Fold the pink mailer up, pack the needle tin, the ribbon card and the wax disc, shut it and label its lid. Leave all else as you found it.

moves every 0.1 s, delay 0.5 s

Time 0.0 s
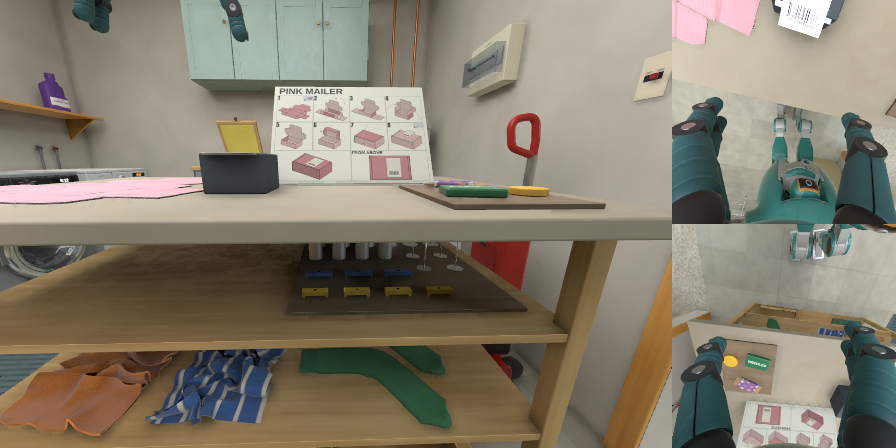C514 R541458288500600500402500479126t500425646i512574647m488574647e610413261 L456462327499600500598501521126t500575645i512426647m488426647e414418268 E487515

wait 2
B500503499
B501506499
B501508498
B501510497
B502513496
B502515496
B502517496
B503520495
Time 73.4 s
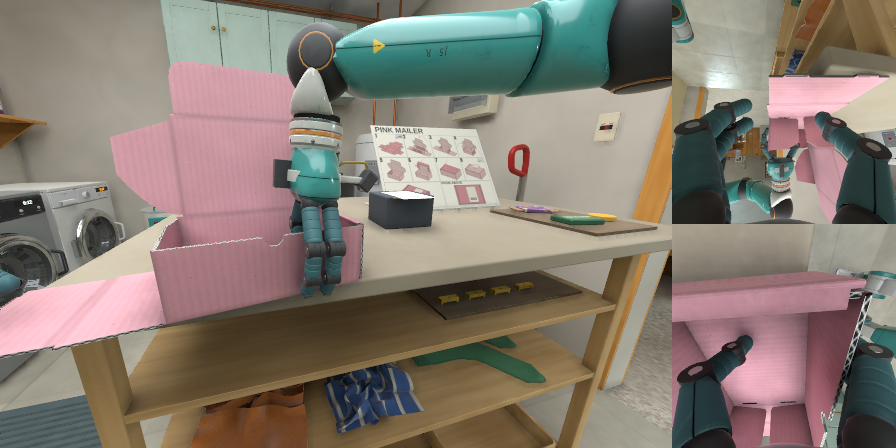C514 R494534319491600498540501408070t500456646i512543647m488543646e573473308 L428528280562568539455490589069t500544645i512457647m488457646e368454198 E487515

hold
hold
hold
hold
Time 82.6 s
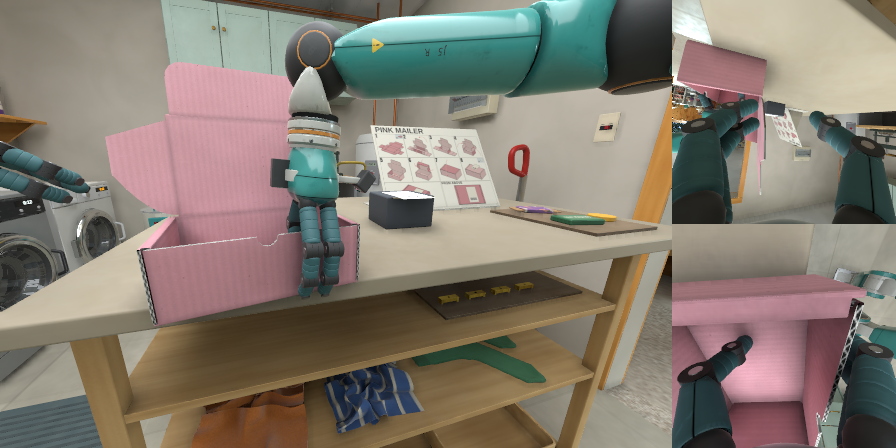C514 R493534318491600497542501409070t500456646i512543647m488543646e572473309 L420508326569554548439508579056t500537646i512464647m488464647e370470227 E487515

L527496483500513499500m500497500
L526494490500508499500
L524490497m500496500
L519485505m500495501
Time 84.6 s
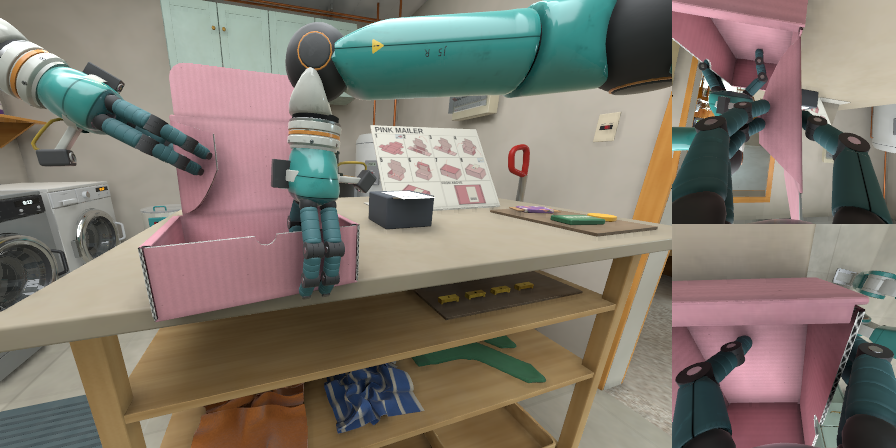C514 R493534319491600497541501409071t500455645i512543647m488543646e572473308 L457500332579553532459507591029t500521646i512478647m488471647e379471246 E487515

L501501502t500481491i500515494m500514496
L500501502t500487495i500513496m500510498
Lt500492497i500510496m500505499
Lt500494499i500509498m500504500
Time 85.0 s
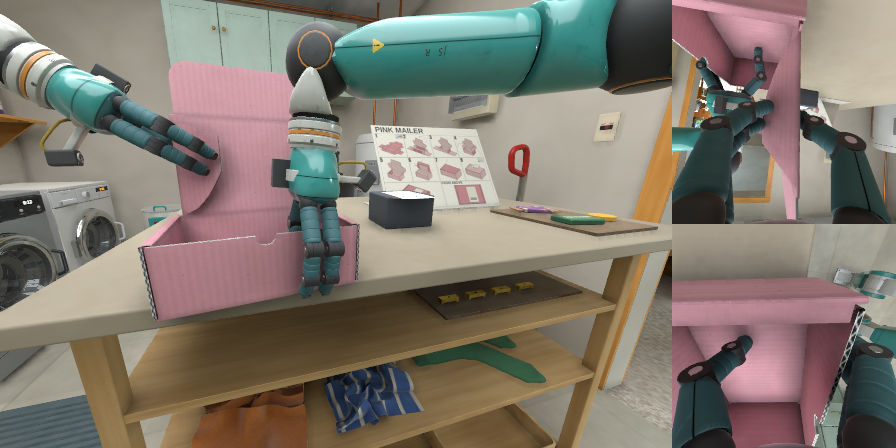C514 R493534319491600497541501409070t500456646i512543647m488543646e572473308 L458500333579553532459507591023t500518645i512482646m488474646e380471247 E487515

Lt500493498i500509497
Rt500505501 L500502502t500492497i500510497m500505499
L500502502t500491496i500511496m500506498
hold
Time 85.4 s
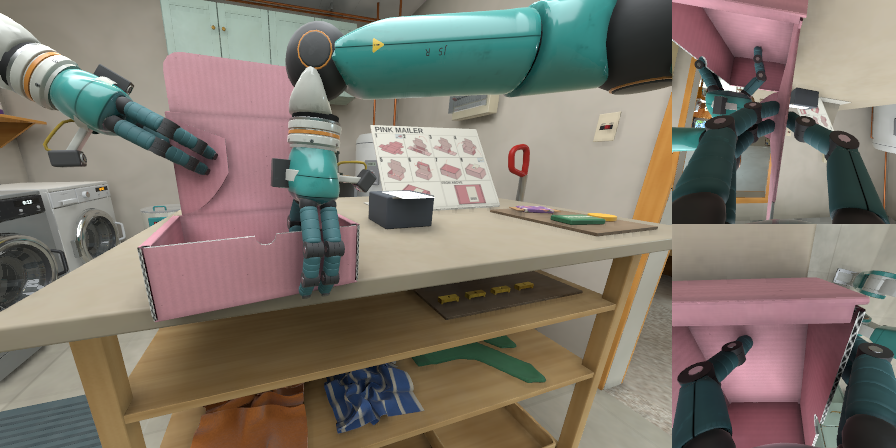C514 R493534319491600497541501409070t500456646i512543647m488543646e572473308 L458500333579553532459507591004t500507642i512488645m488484644e380471247 E487515

Lt500492497i500510497
L499502500t500497499i500504499m500502500
L498501498t500501500i500499500m500499500
Rt500505500 L494501495t500502500i500498500m500498500
L490501493t500503500i500496500m500496500
L487500491t500502499i500495500m500496500
L485500490t500514500i500488500m500487500
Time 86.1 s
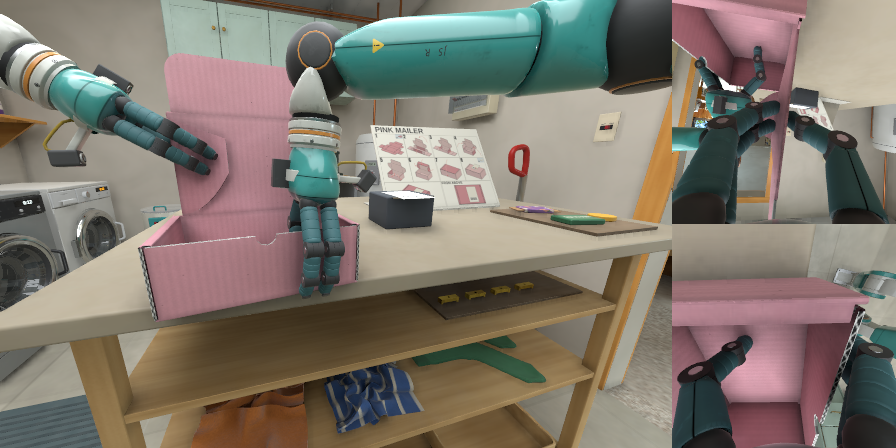C514 R493534319491600497541501409070t500456646i512543647m488543646e572473308 L458500333579552532459507591004t500508643i512489646m488484645e380471247 E487515

L483500490t500522500i500480501m500477501
L482500490t500534499i500476501m500467500
Rt500506502 L482500490t500529498i500481500m500479500
L481501490499501501500t500505500i500496500m500501500
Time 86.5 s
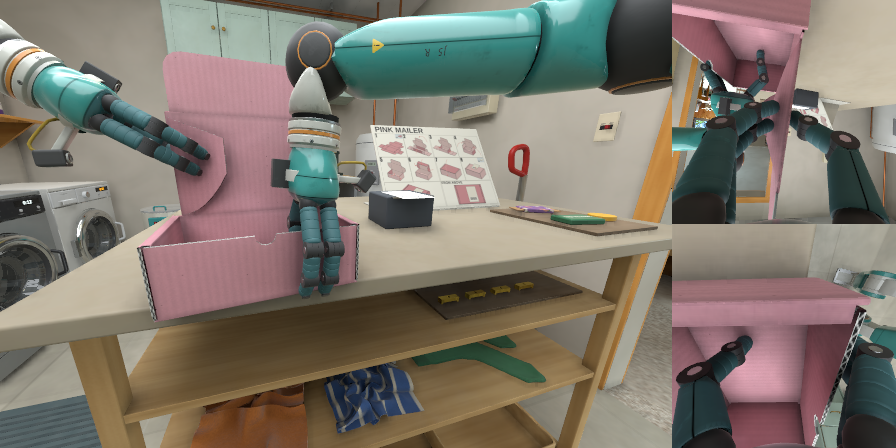C514 R493534318491600497541501409070t500456645i512543647m488543646e572473308 L455500330579553532459507591013t500513645i512486646m488480645e377470243 E487515

L475502482500503504500t500500501i500494500m500501500
R505517499 L468502471501506508500t500500501i500493500m500499500
R505518505 L465502465502508510500m500498500
R505518513 L464502464502508510500t500503500e493479469
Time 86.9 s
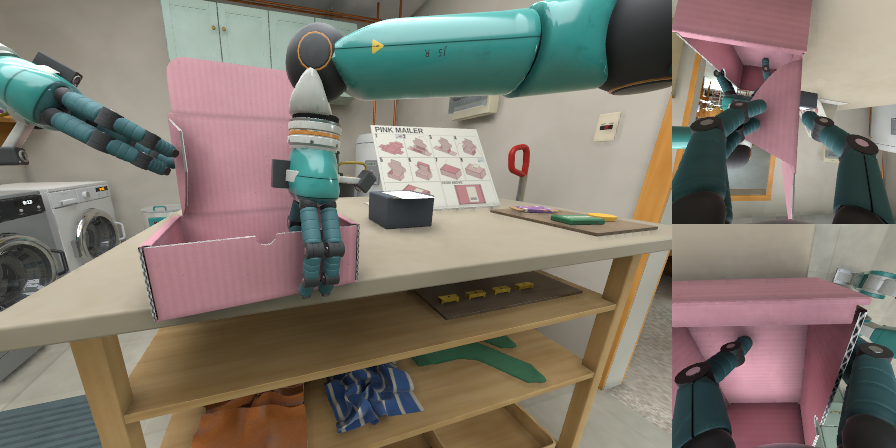C514 R493534319491600497541501409070t500456645i512543647m488543646e572473308 L448499325579553532459507591063t500540645i512465647m488454647e373469236 E487515

R507518522 L465503464501508510500m500502500
R508518530t500497502 L466502465501508511500
R508518536t500493502i500495500 L468504464501508511500
R507518538t500491502i500494500m500495500 L468504464501508510500
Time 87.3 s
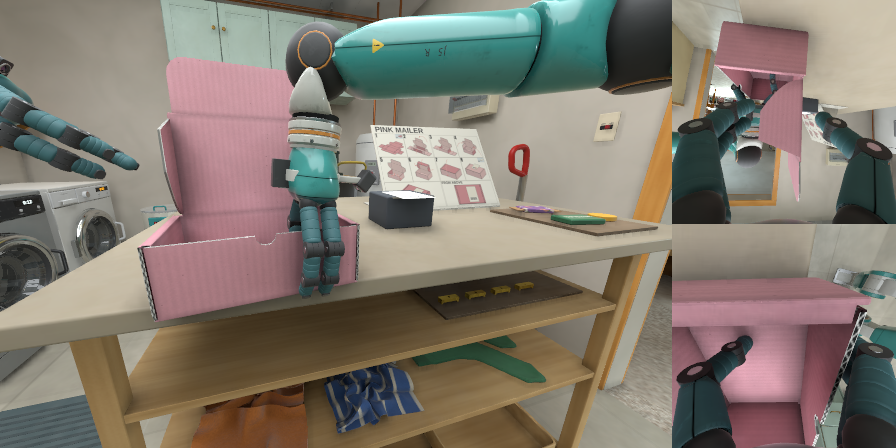C514 R493534319491600497541501409069t500457645i512543647m488543646e572473308 L435500314576559528464503593074t500546645i512457647m488452646e369465224 E487515

R506519539t500489502i500493500m500494500 L468503463501509510500
R506519539t500487502i500492500 L467503463501509511500
R506519537495502497500t500486502i500491500m500493500 L468503463500508511500
R506519534t500484502i500491500m500493500 L468503463500508510500
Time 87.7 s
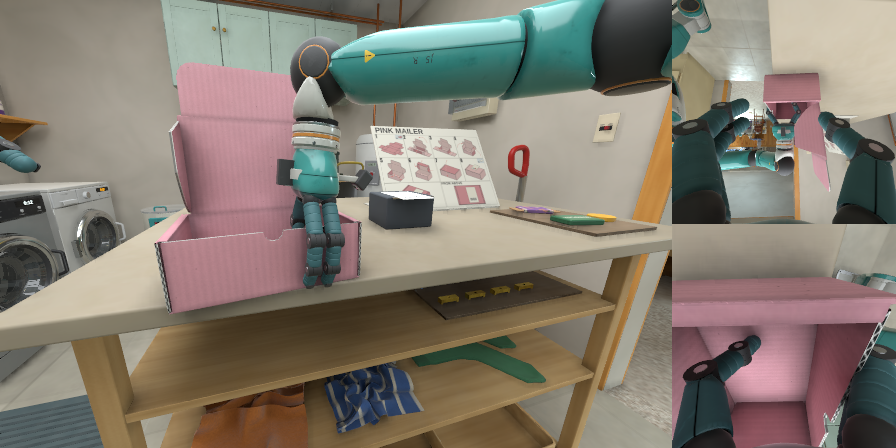C514 R493533328491600496542500409065t500465645i512548646m488547646e569473309 L420501297569569522475494597077t500548645i512454647m488453646e368455209 E487515

R506519529t500483502i500491500m500493500 L468503463501508510500
R506518524t500481502i500493500m500495500 L468503463501508510500
R506510513t500479502i500495500m500497500 L468503463501508511500
R505500503i500496500m500498500 L470503465501507510500e515485475
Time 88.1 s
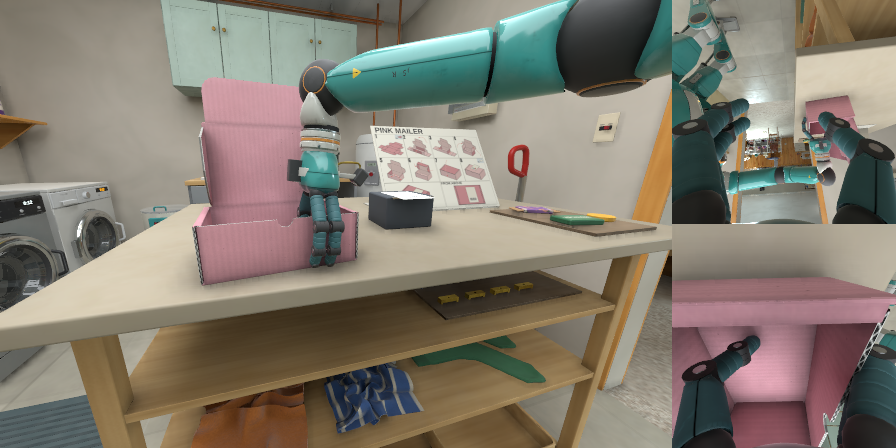C514 R493533344491600496542500409065t500464645i512546646m488546646e563474309 L405502279559579516489489599077t500548645i512454647m488453646e371445195 E487515

R504481500t500483500i500501500m500502500 L481501478500505506500
R501460499t500492499i500504500m500503500 L493500493
R501450495t500507499i500505500
R504455492t500512499m500503500
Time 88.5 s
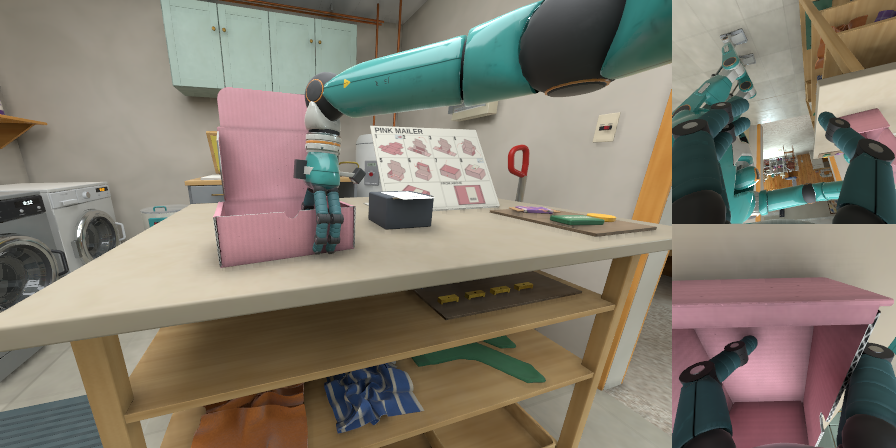C514 R494533354491600495542500409065t500459645i512542647m488542647e556473309 L390503261548587511503486599077t500548645i512454647m488453646e378435182 E487514

R504472495t500512499
Rm500501500
Rt500503500
R500502500
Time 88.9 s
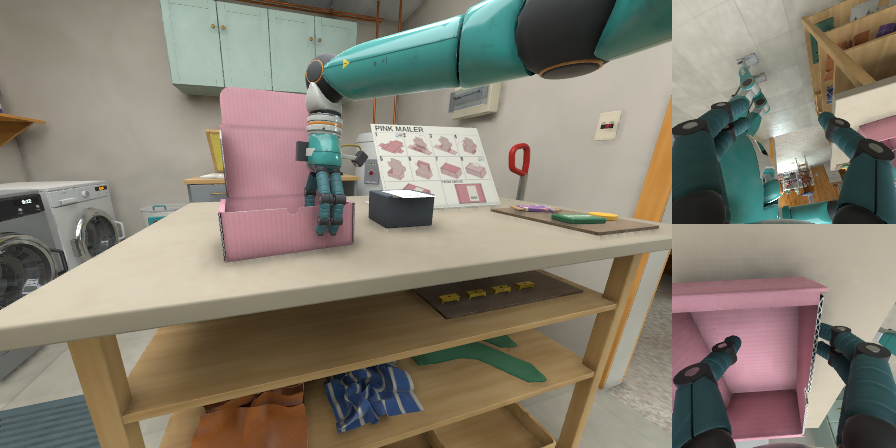C514 R495521353493600493541496409084t500441646i512542647m488542647e556465308 L384503252542590510509485598077t500548645i512454647m488453646e380433177 E487515

hold
hold
R501501499 L500501499
R501501498
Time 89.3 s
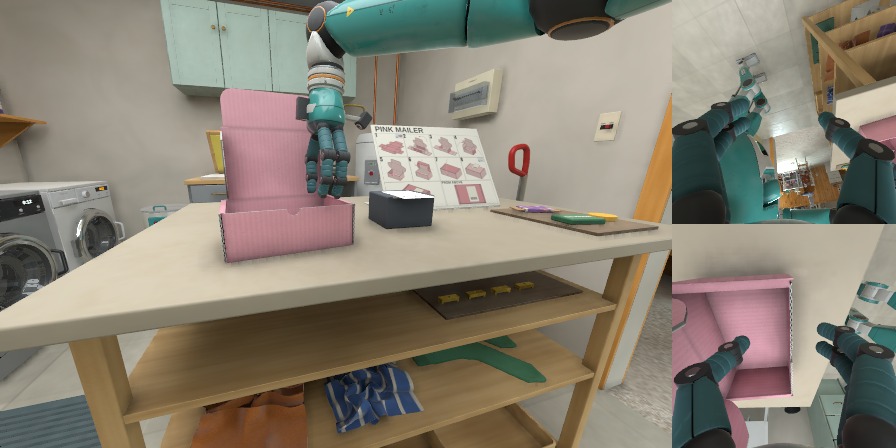C514 R496511351494600492540495409074t500454645i512544647m488544647e557461308 L384503252542590509509486598077t500548645i512454647m488453646e380433177 E487515

L500501499
hold
hold
R510494484
R522487470
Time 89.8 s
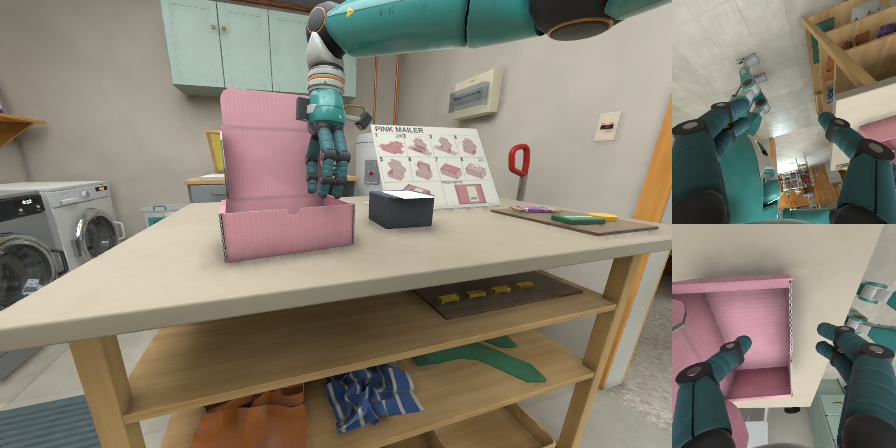C514 R496511351494599492540495409073t500454645i512544647m488544647e558461308 L384503252542590509509486599077t500548645i512454647m488453646e380433177 E487515

R534487479500501500500
R540491498500503501500 L501501500500500501500
R541494516499505501500
R539495528499505501500
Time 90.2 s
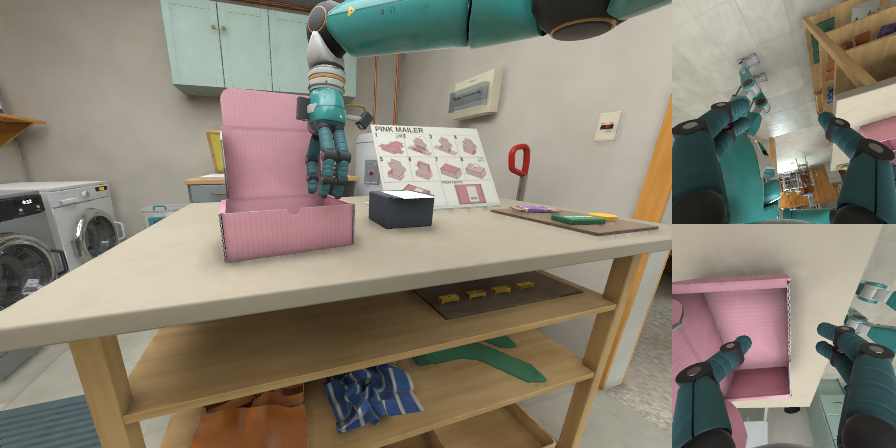C514 R500509346494600492540495409073t500454645i512544647m488544647e562461308 L384504252542590509509486599077t500548645i512454647m488453646e380433177 E487515

R539496531499505501500
R540497527500506500500
R544500514500506500500 L500500500
R547503501500505501500
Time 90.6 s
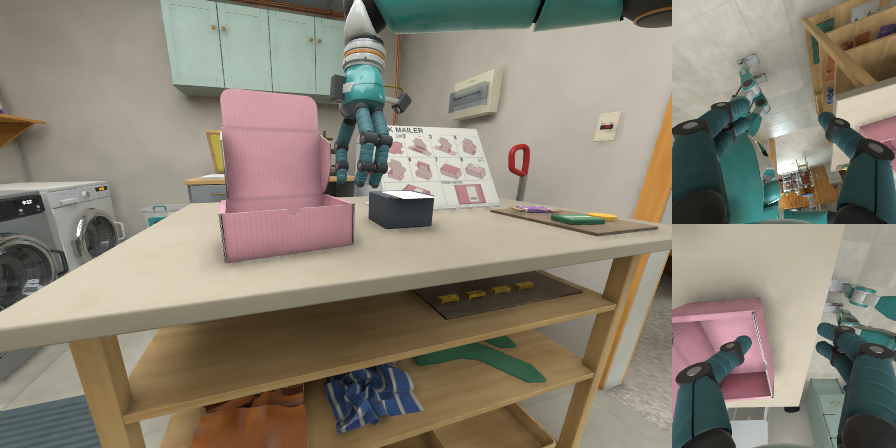C514 R514505345492599493536496407073t500454645i512544647m488544647e579459306 L384504252541591509509486599077t500548645i512454647m488453646e380433177 E487515

R547505488500505501500
R544506478500506500500
R542507474500506500500
R542508474500506501500
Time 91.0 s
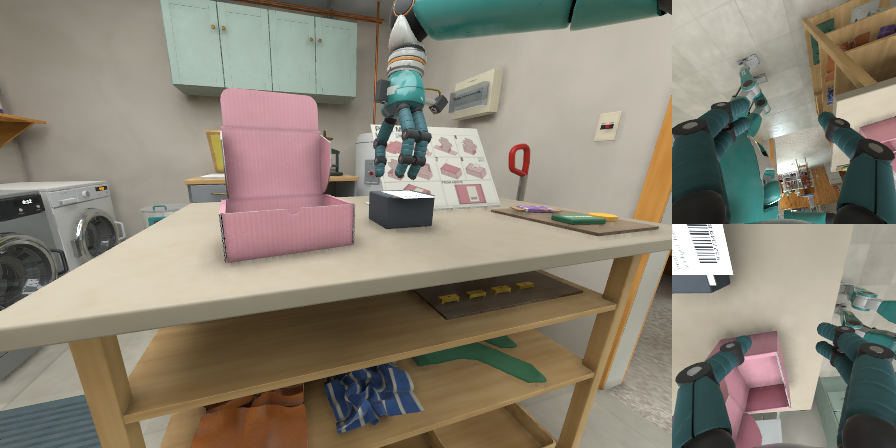C514 R532504356491599493528495404073t500454645i512544647m488544647e586459304 L384504252541591509509486599077t500548645i512454647m488453646e380433177 E487515

R542508474499506501500
R542507474499505501500
R543507474499505501500
R542507474499505501500
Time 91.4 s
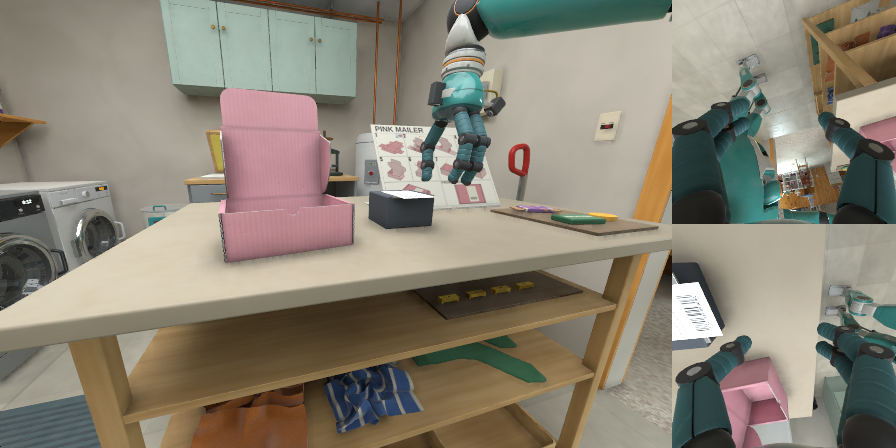C514 R552506348489599494520496402073t500454645i512544647m488544647e606459295 L384504252541591509509486599077t500548645i512454647m488453646e380433177 E487515

R542507474500506501500
R542508475500506501500
R542508474499505501500
R538507476499505501500
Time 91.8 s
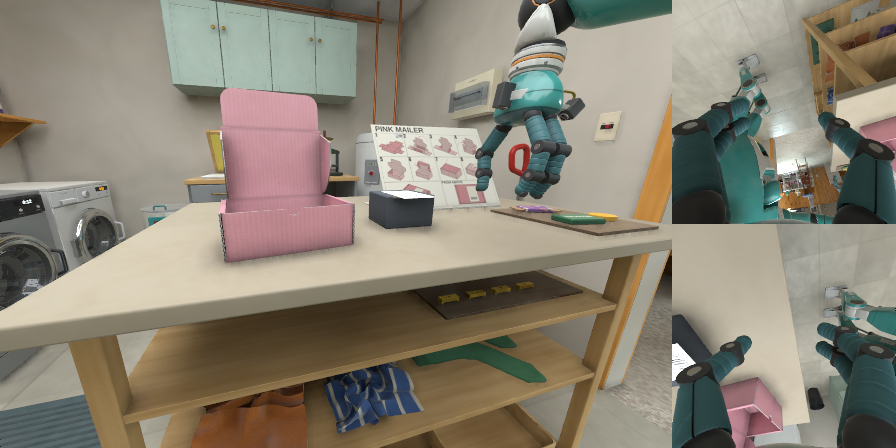C514 R571510337487599494511496401073t500454645i512544647m488544647e623457279 L384504252541591509509486599077t500548645i512454647m488453646e380433177 E487515

R523504485500503500500
R508501495
hold
hold
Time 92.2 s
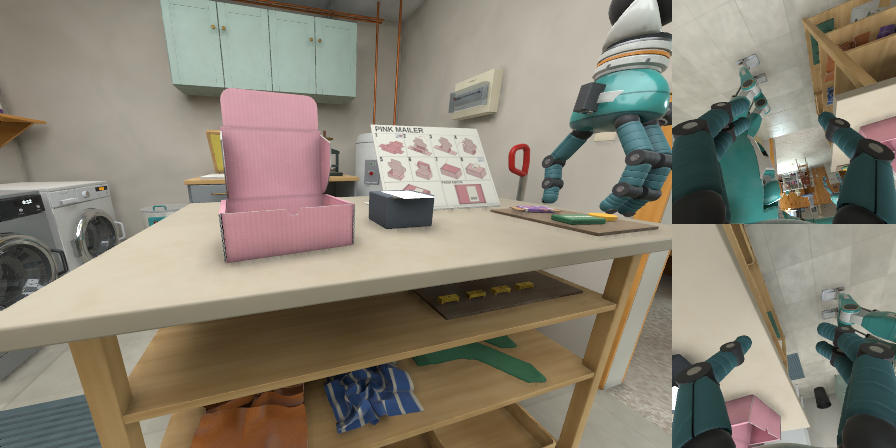C514 R590513325484599495503496400073t500454645i512544647m488544647e634450261 L384504252541591509509486599077t500548645i512454647m488453646e380433177 E487515

hold
hold
hold
R500499501 L500499500
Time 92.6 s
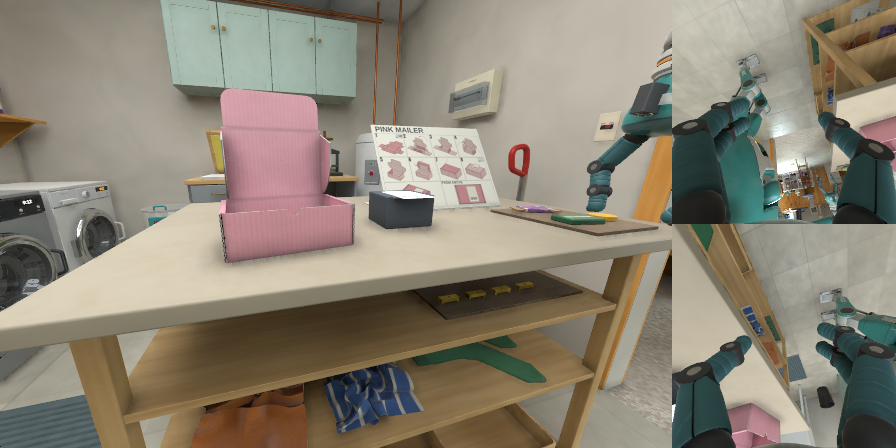C514 R596514321484599496500496400073t500454645i512544647m488544647e635447255 L384504252541591509509486599077t500548645i512454647m488453646e380433177 E487515

hold
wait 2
B500499500
B502496500
B504492501
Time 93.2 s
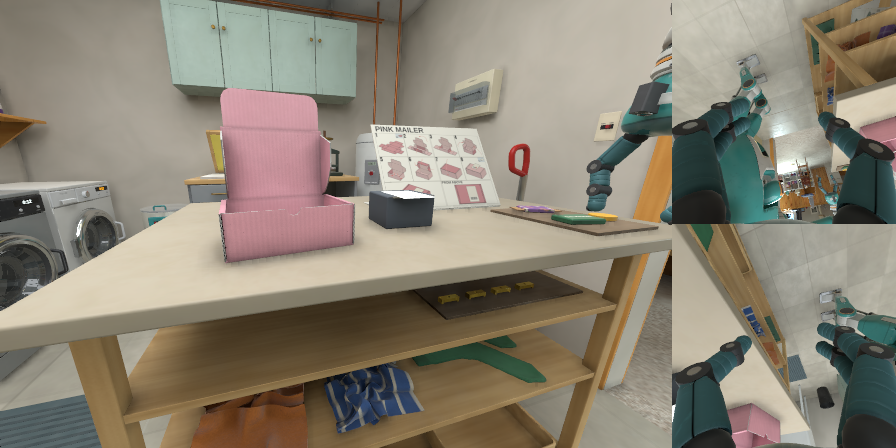C514 R596514321484599496500496400073t500454645i512544647m488544647e635447255 L384503252541591509509486599077t500548645i512454647m488453646e380433177 E487515

B506488502
B509484503
B511481503
B512477503
R500500500 L500500500 B513474504
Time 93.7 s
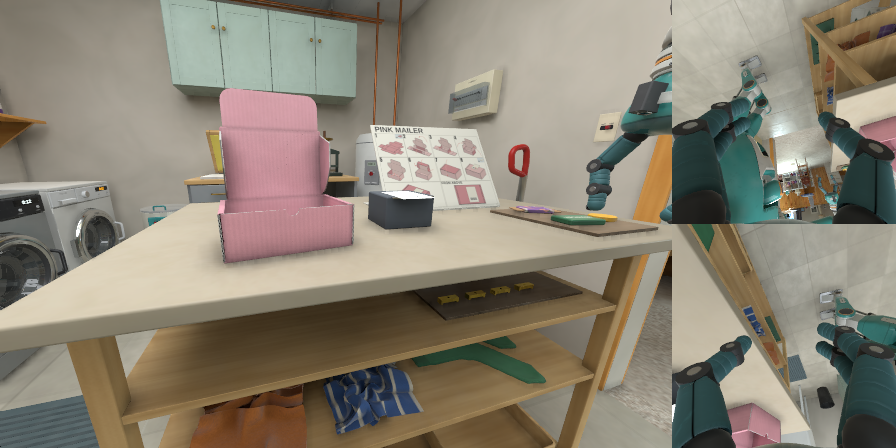C514 R596514321484599496500496400073t500454645i512544647m488544647e635447256 L384504252541591509509486598077t500548645i512454647m488453646e380433177 E487514

B515471504
B517469504
B518467505
B518465506
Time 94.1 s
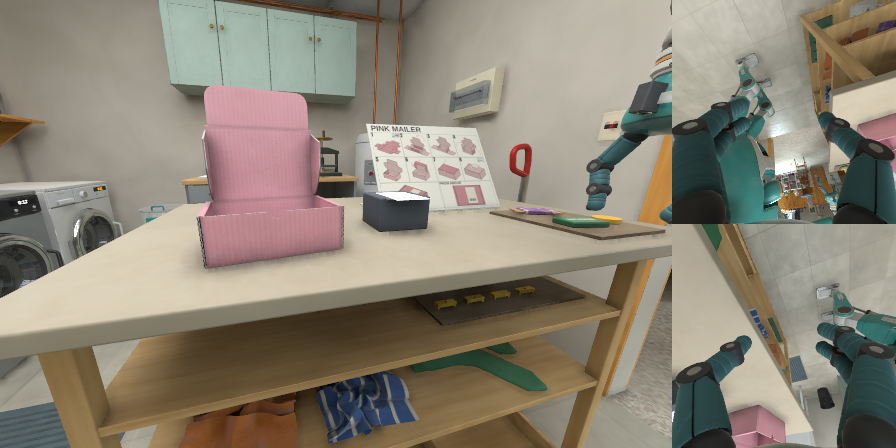C514 R596514321484599496500496400073t500454645i512544647m488544647e635447256 L384504252541591509509486599077t500548645i512454647m488453646e380433177 E487515

B519464505
B520463505
B520463505
B519463506
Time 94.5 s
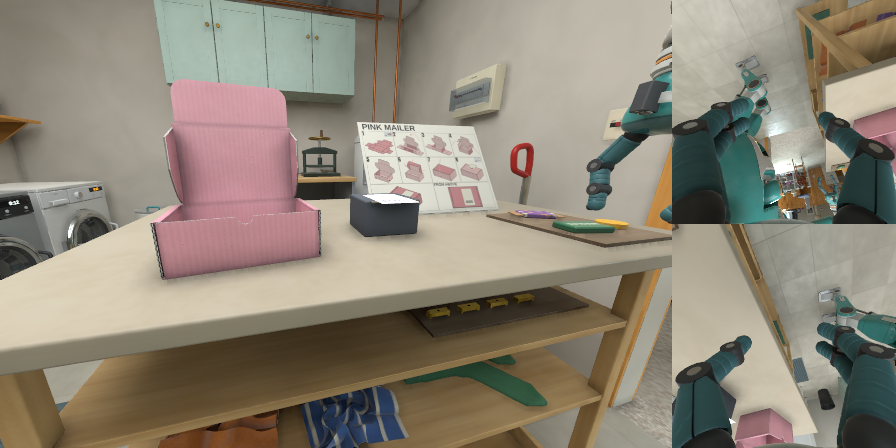C514 R596514321484599496500496400073t500454645i512544647m488544647e635447255 L384503252541591509509486599077t500548645i512454647m488453646e380433177 E487515

B519464506
B519465505
B518466505
B517468505
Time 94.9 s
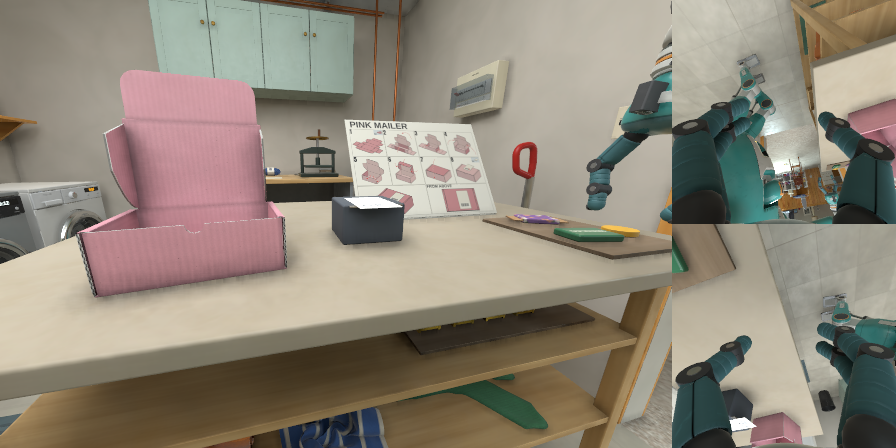C514 R596514321484599496500496400073t500454645i512544647m488544647e635447255 L384503252541591509509486599077t500548645i512454647m488453646e380433177 E487515

B516470504
B514473504
B513476504
B511479503
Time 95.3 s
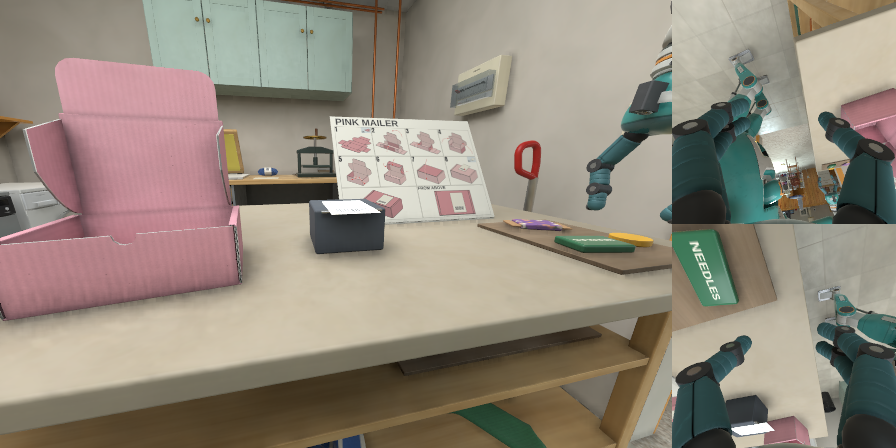C514 R596514321484599496500496400073t500454645i512544647m488544647e635447255 L384503252541591509509486599077t500548645i512454647m488453646e380433177 E487515

B509482502
B507486502
B505490502
B503494501
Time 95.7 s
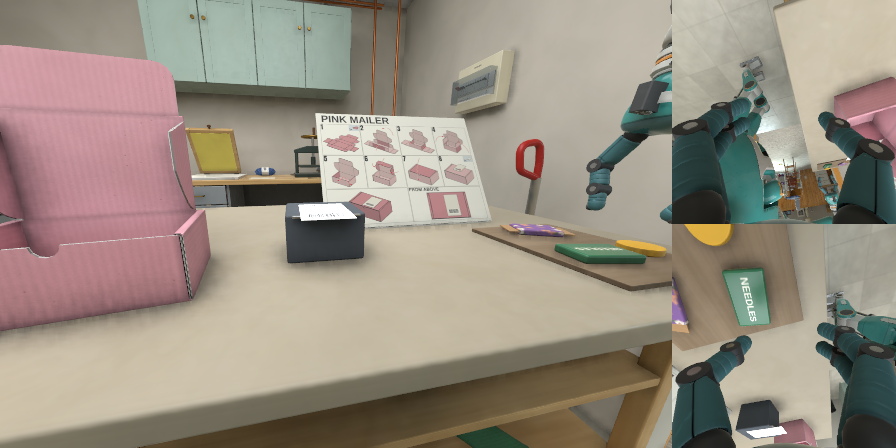C514 R596514321484599496500496400073t500454645i512544647m488544647e635447255 L384503252541591509509486599077t500548645i512454647m488453646e380433177 E487515

hold
hold
hold
E510499
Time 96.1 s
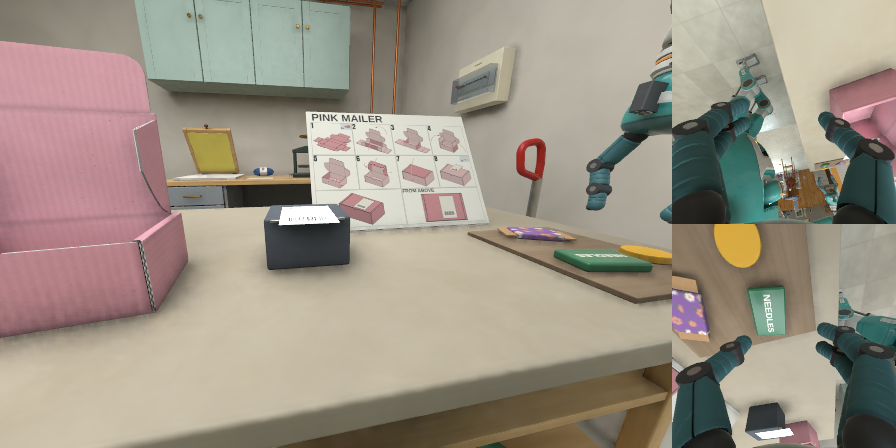C514 R596514321484599496500496400073t500454645i512544647m488544647e635447255 L384503252541591509509486599077t500548645i512454647m488453646e380433177 E487515

E536496
E569492
E598488
E612486
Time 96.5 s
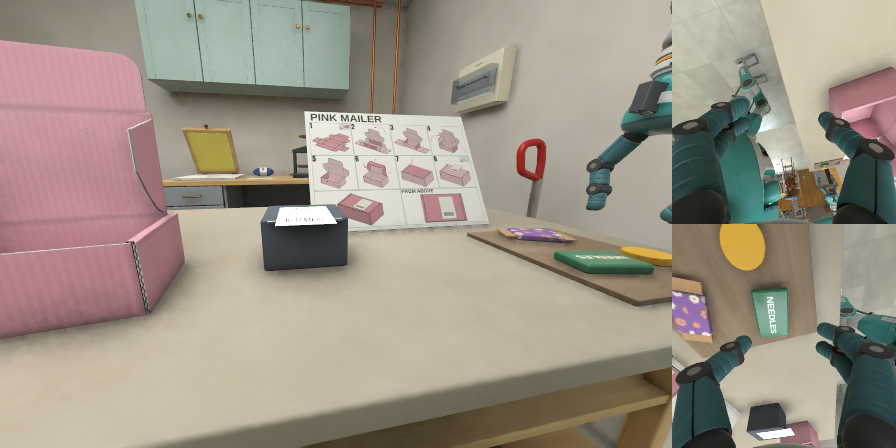C514 R596514321484599496500496400073t500454645i512544647m488544647e635447256 L384503252541591509509486599077t500548645i512454647m488453646e380433177 E487515

E607487
E584490
hold
hold
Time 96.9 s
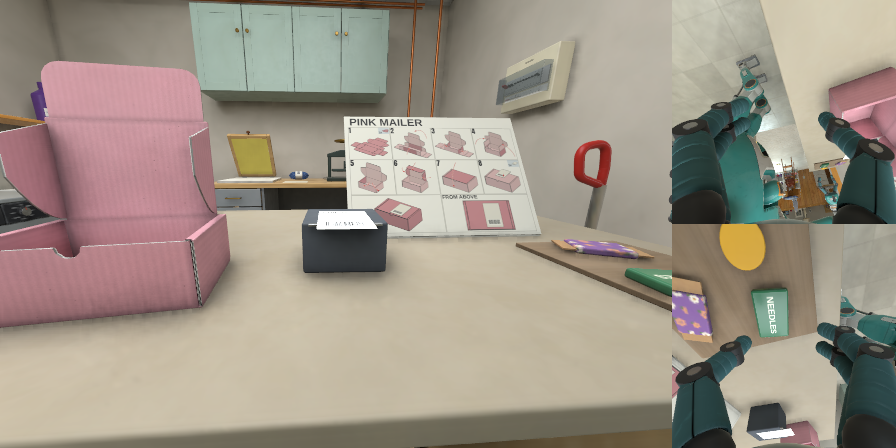C512 R617514296484599500476496403073t500454645i512544647m488544647e639448223 L394504280542591499533486593077t500548645i512454647m488453646e373433208 E501513

hold
hold
hold
hold
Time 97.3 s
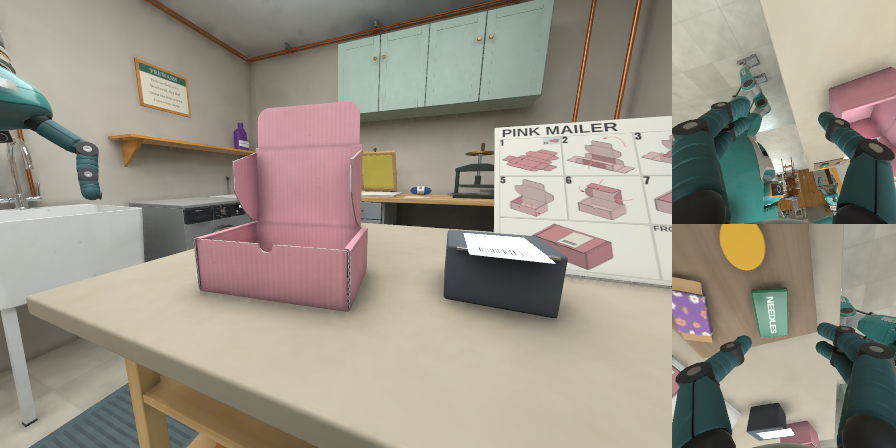C510 R636516246485599506440496420073t500454645i512544647m488544647e628449170 L425506318538591483566486573077t500548645i512454647m488453646e377435259 E524510

hold
R503514506
R506529511501500499500
R505536509
R503534504
R501521501
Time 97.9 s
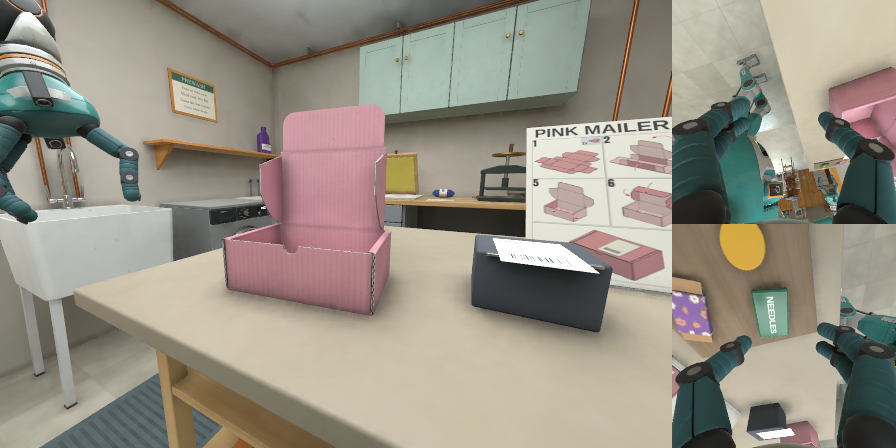C510 R637516243485599506438496421073t500454645i512544647m488544647e627449167 L427506320538591482568486572077t500548645i512454647m488453646e378435263 E526510

hold
hold
hold
R500500500
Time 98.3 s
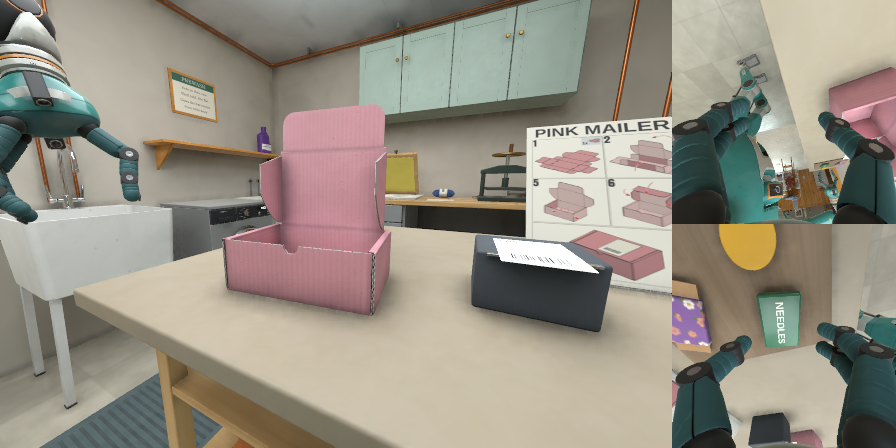C510 R639528246486599507438497421073t500454645i512544647m488544647e630454172 L427506320538591482568486572077t500548645i512454647m488453646e378435262 E526510

R500502500
R500504500
R500505500
R500505500
R500505500
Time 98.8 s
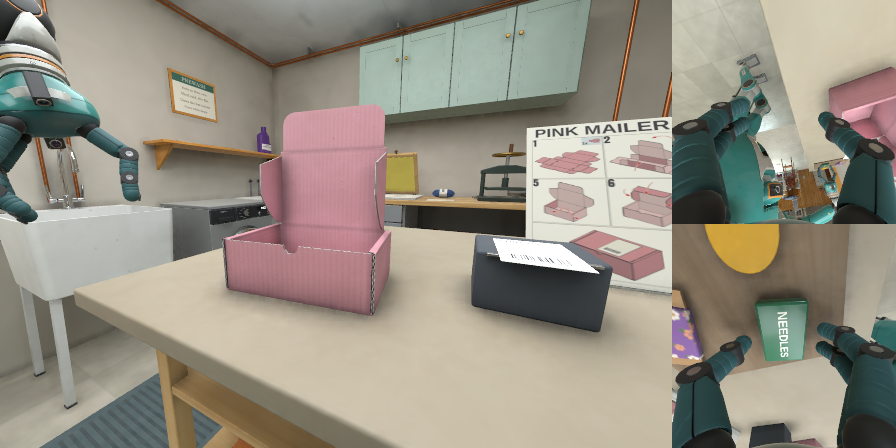C510 R639532247486599507438497421073t500454645i512544647m488544647e630454172 L427506320538591482568486572077t500548645i512454647m488453646e378435263 E526510

R500505500
R500505500
R500500500
hold
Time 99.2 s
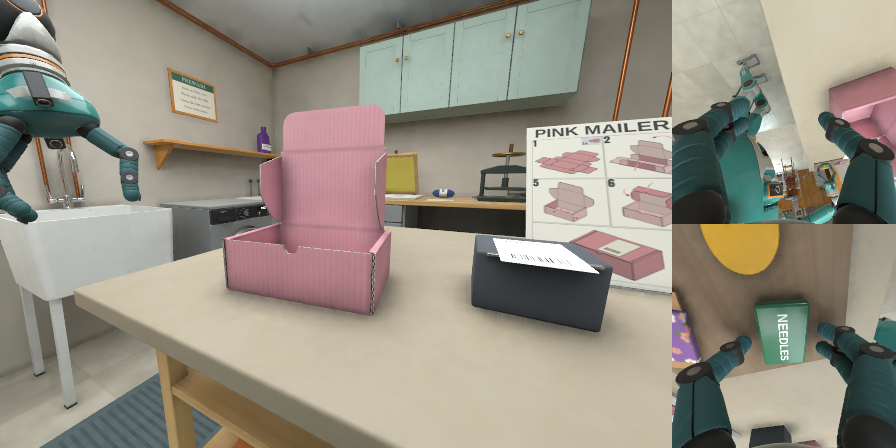C510 R639533247486599507438497421073t500454645i512544647m488544647e630455172 L427506320538591482568486572077t500548645i512454647m488453646e378435263 E526510

hold
hold
hold
hold
Rt500507500i500493500m500493500
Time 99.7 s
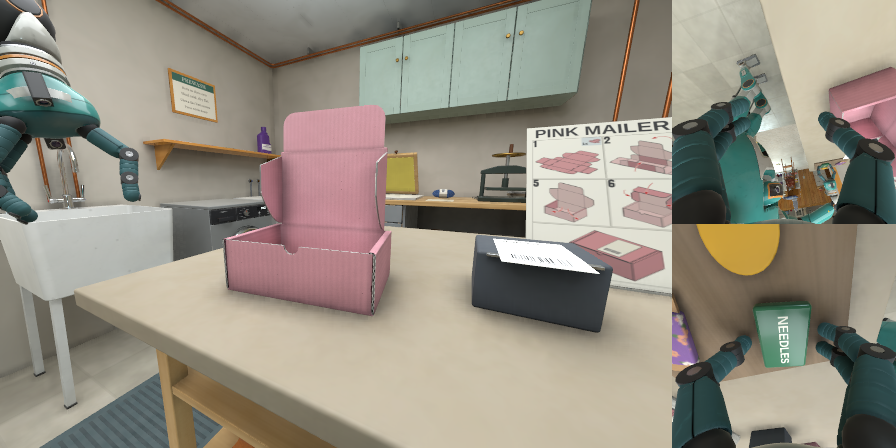C510 R639534247486599507438497421073t500455645i512545647m488544647e630455172 L427506320538591482568486572077t500548645i512454647m488453646e378435263 E526510

Rt500512500i500488500m500488500
Rt500512500i500488500m500488500
Rt500512500i500488500m500488500
Rt500512500i500488500m500488500
Rt500501500i500496500m500499500
Rt500506498i500497499m500496499
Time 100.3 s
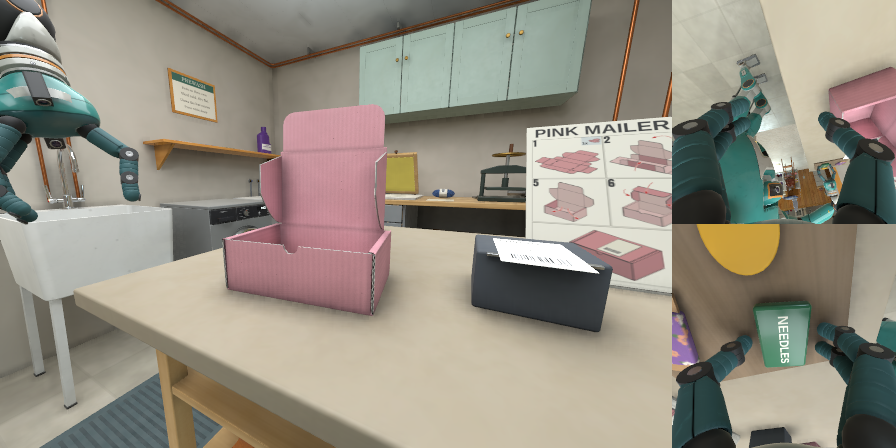C510 R639534247486599507438497421064t500459646i512541647m488539647e630455172 L427506320538591482568486572077t500548645i512454647m488453646e378435263 E526510

Rt500512497i500493498m500491498
Rt500518495i500489497m500487497
Ri500488498
R501498500i500487498m500486497
R500493500
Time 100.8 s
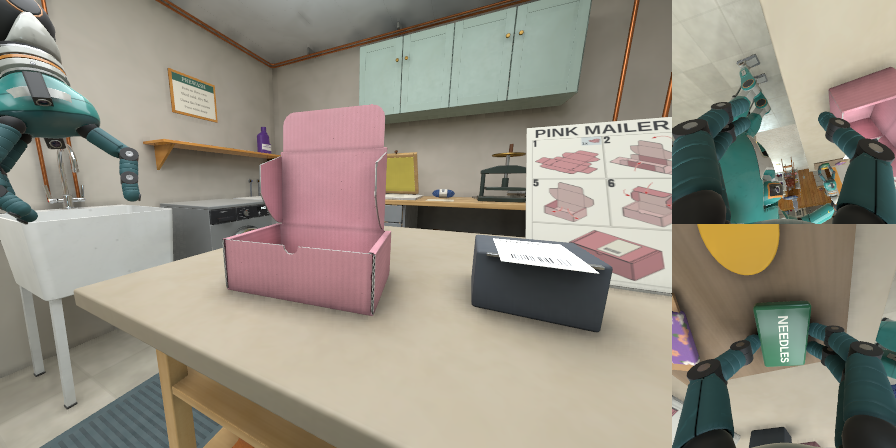C510 R639534247486599507438497421051t500465646i512534647m488533647e630455172 L427506320538591482568486572077t500548645i512454647m488453646e378435263 E526510

R500484500
R500471500
R500468500
R499483500
R500496500
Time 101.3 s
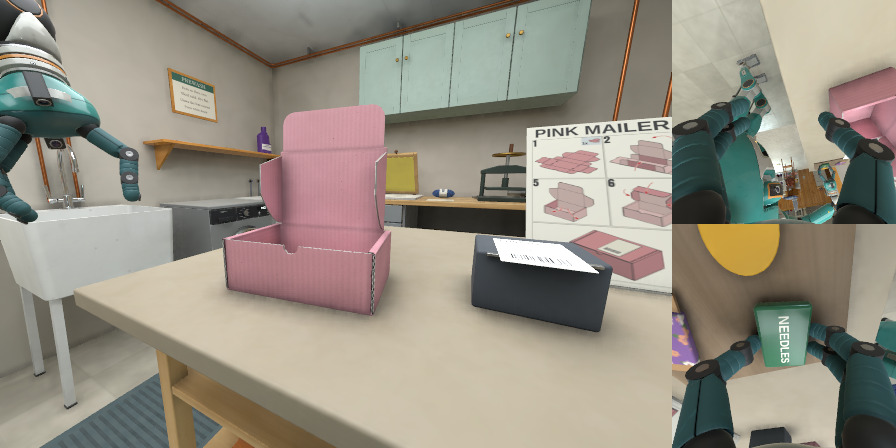C510 R639533247486599507438497421050t500467645i512534647m488533647e630455172 L427506320538591482568486572077t500548645i512454647m488453646e378435263 E526510

hold
hold
R482493511500508500500
R464485521500515500500
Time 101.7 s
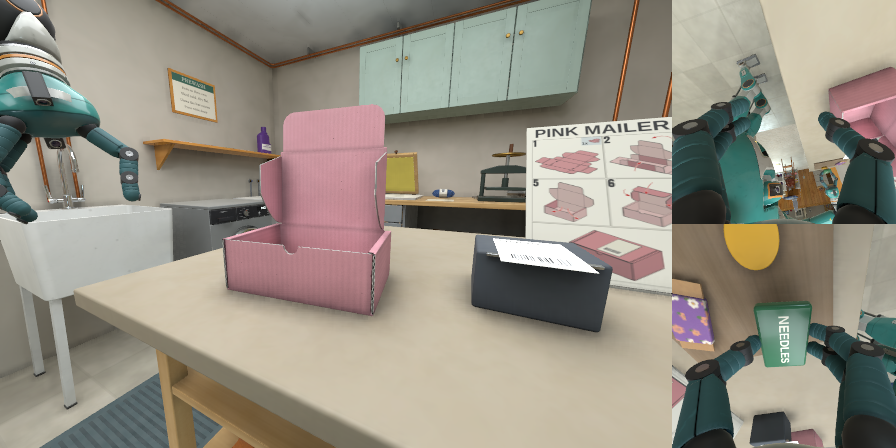C510 R639522247486599507438497421050t500467645i512534647m488533647e629452171 L427506320538591482568486572077t500548645i512454647m488453646e378435263 E526510

R458482525500517500500
R459483525500517500500
R459485525500518500500
R458487524500518501500
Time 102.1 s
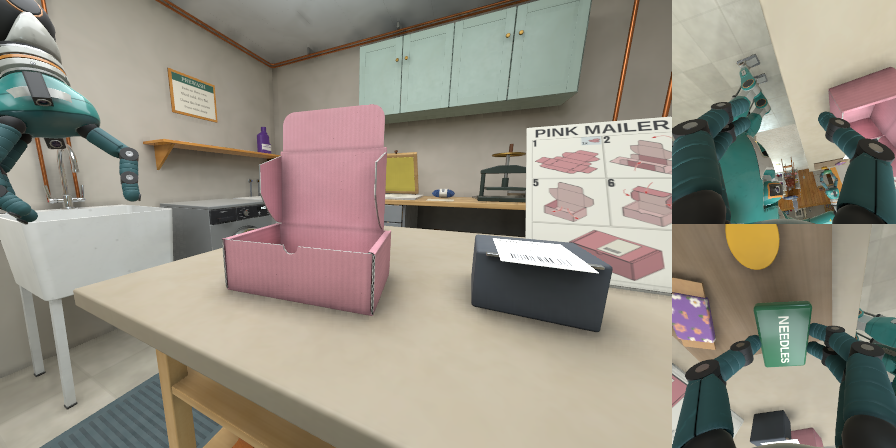C510 R636521249486599508435497424050t500467645i512534647m488533647e629452171 L427506320538591482568486572077t500548645i512454647m488453646e378435263 E526510

R457491525500518501500e504507533
R456495526500518501500e503507537
R456498526500517501500e501509542
R456500526500517501500e499509544
